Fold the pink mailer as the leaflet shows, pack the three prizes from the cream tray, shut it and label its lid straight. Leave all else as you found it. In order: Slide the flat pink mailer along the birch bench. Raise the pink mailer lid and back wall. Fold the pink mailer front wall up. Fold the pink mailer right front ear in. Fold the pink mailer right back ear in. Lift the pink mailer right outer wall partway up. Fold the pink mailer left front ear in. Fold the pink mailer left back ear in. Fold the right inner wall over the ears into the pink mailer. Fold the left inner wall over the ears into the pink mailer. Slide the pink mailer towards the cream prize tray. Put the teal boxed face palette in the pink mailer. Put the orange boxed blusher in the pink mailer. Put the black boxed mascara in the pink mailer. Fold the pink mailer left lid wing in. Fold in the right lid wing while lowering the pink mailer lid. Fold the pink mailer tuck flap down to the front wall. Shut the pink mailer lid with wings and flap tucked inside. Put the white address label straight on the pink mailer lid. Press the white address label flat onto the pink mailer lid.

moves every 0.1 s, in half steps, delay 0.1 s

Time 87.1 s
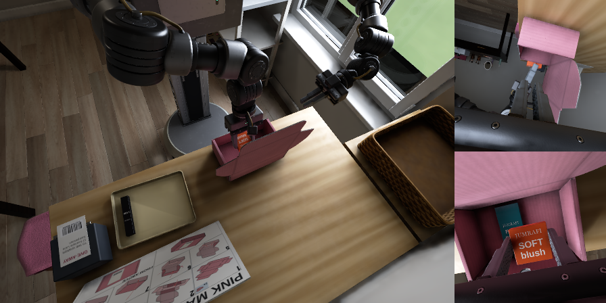C564 R525655340510597478410499456055e467562335 L573639370416538461543501410010e625590462

R522500513
hold
hold
hold
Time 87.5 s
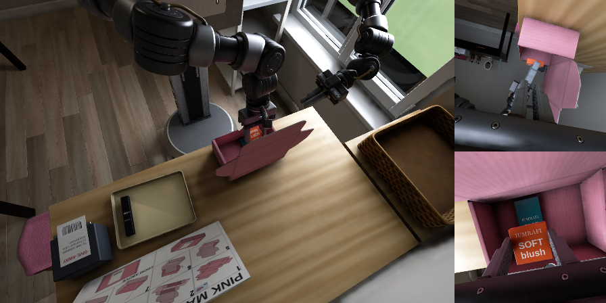C564 R533656344510597478410499456055e474563341 L573639370416538461543501410010e625590461

hold
R500520500500500500490
R498540498500500500490
R498552498500500500490
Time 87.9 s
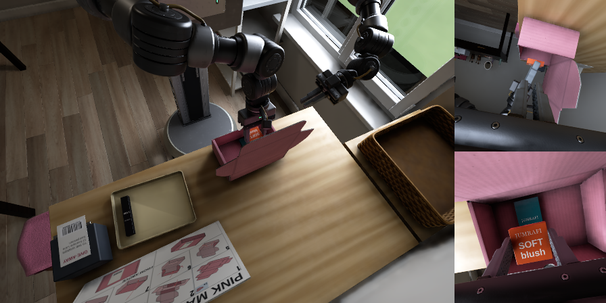C564 R533657344510597478410500456055e474564340 L573639370416538461543501410010e625590461

R500550498
R500548502
R500542502
R500532500500500498500
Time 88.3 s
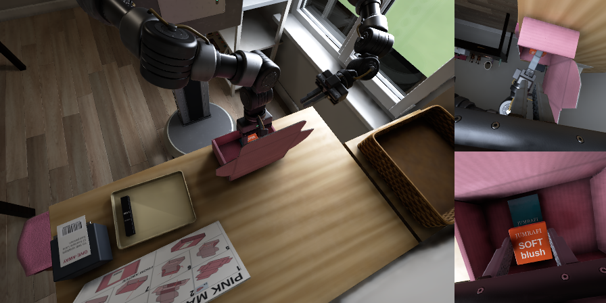C564 R533668344510597478410499456054e476572341 L573639370416538461543501410010e625590461

R498522498500500498511
hold
R500496500
R502464500
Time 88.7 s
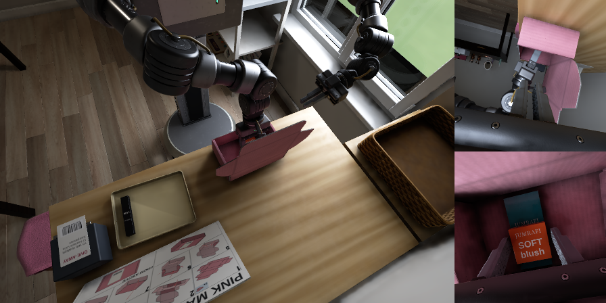C564 R533673344511597479410500456065e476576341 L573639370416538461543501410010e625590461

R499434496500500500497
R484418484
R465418475500500500491
R434448464e441452463
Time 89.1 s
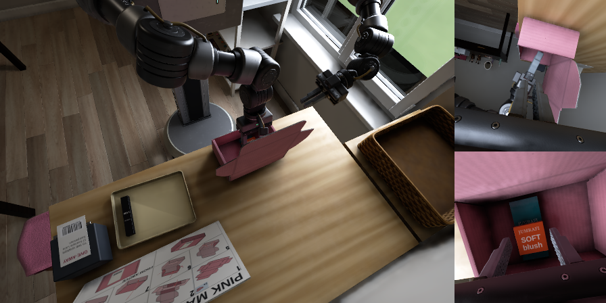C564 R532662342511597478410500456062e473567339 L573639370416538461543501410010e625590461

R409480459500500502493e424470455
R395496457e406484448
R393498456500500500493e400488451
R395498459
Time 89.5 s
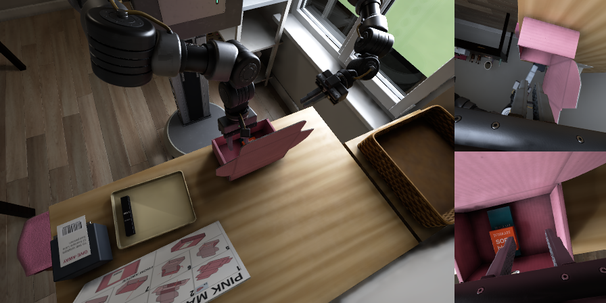C564 R515655334511597478410500456048e457560330 L573639370416538461543501410010e625590461

R397500459500502500494
R397502455
R398504449
R403506444502502502500
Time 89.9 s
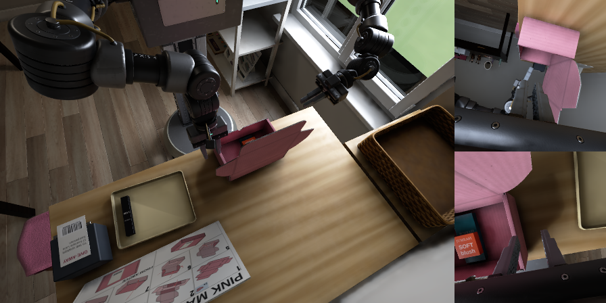C564 R493654325511597478410500457035e435559322 L573639370416538461543501410010e625590462

R408508440500502500504e400504490
R408512436500504500500e402504496
R408514434500504500500
R410514435500504500500
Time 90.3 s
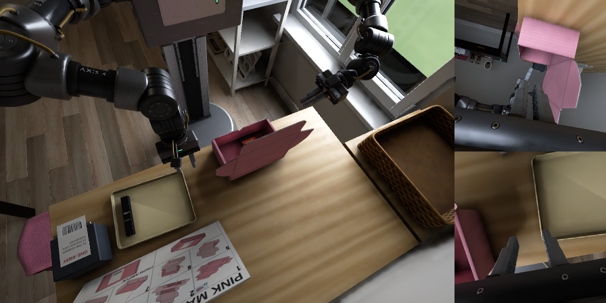C564 R473656312511597478409500458039e413560319 L573639370416538461543501410010e625590461

R411514433500504500505
R411516433500504502500
R409516432500504502500e429510514
R410514435500504500500e433508517
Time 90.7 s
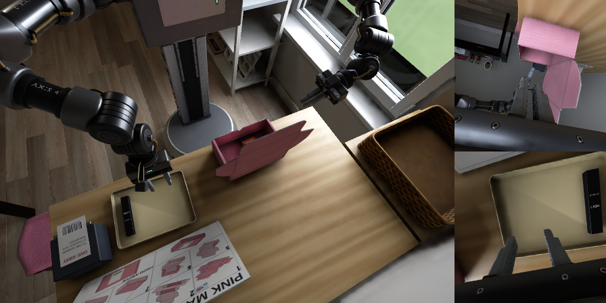C564 R454659298510597478408500461044e394563320 L573639370416538461543501410010e625590462

R411514433498506500504e439508517
R410514435
R414512437500504500500
R447508460
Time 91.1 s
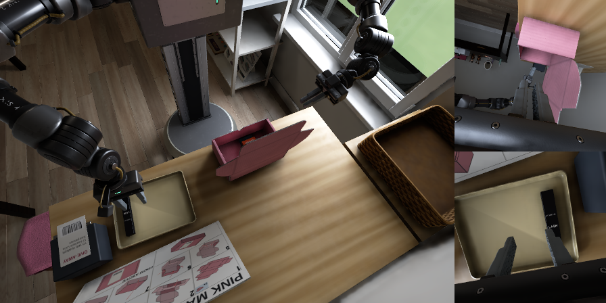C564 R435663284509597477407500464048e381565324 L573639370416538461543501410010e625590462

R482504487
R500500500
hold
hold
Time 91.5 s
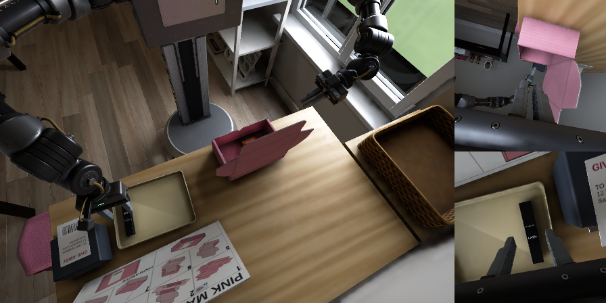C564 R428664279509597478406500465048e378567325 L573639370416538461543501410010e625590462

R500526500500500500497
R500548500498500500496
R500552500
R502540500500500500497
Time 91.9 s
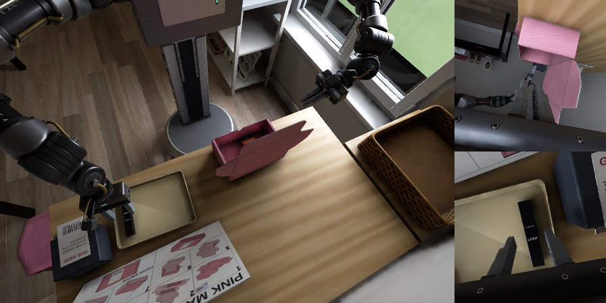C564 R428669279509597477406500465044e379570325 L573639370416538461543501410010e625590462

R500532500
R500526500
R500516502
R500506500
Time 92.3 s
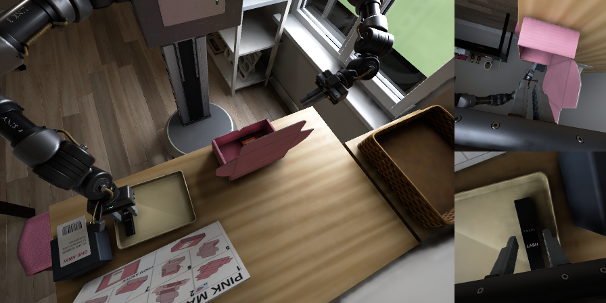C564 R429676279508597477406500465041e380574324 L573639370416538461543501410010e625590462

hold
R500498500500500500497
hold
hold
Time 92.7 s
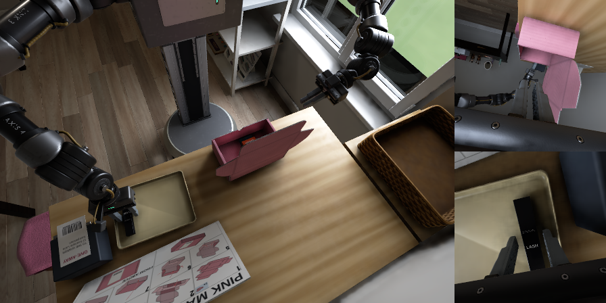C564 R429677279508597477406500465041e381575324 L573639370416538461543501410010e625590462

R500500500500500500497
hold
R500500500500500500497
hold
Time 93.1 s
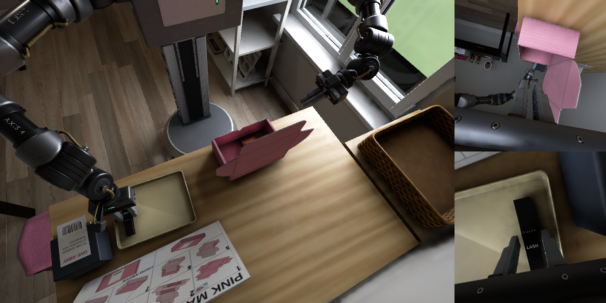C564 R429677279508597477406500465032e381575324 L573639370416538461543501410010e625590462

R498500500500500500497
hold
R500500502500500500497
hold
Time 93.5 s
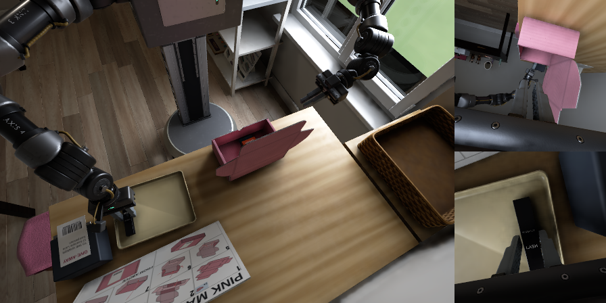C564 R429677279508597477406500465026e381575324 L573639370416538461543501410010e625590462

R500500500500500500497
hold
R500500500500500500497
hold
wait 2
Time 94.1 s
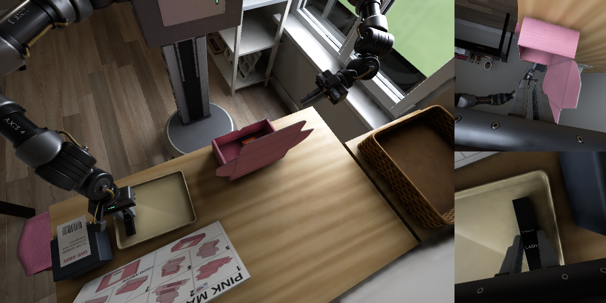C564 R429677279508597477406500465023e381575324 L573639370416538461543501410010e625590462

hold
R502472500
R507444505500498500500
R535440525
R566456548500498500500
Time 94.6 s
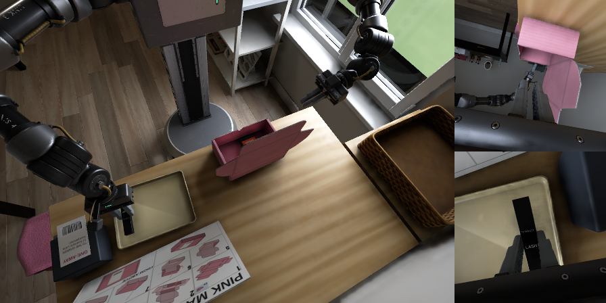C564 R430670280509597477407500464023e379572324 L573639370416538461543501410010e625590462

R585470559500496500500
R590476561500496500500
R592480564500496500500
R596480566500496500500e577480483
